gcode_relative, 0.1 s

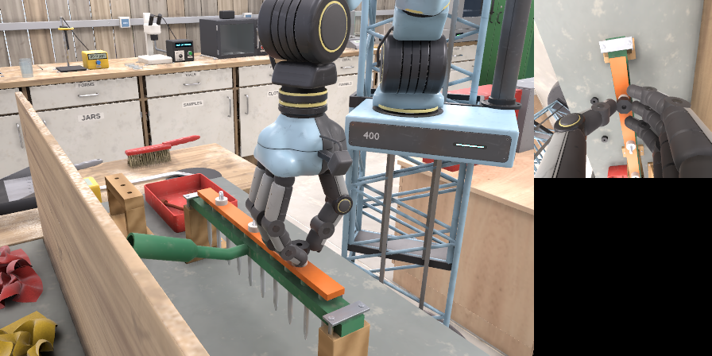R 664 -48 183, 1 0 -100, 70 -71 0, 22, tips 0 -22 176, 30 14 177, 0 23 179, -30 14 176. Camera 1210 144 495, -85 -38 -36, -40 92 -1

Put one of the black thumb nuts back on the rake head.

G91 G1 X0.0 Y0.4 Z0.7 A0.2 B0.0 C-10.6 S6.9
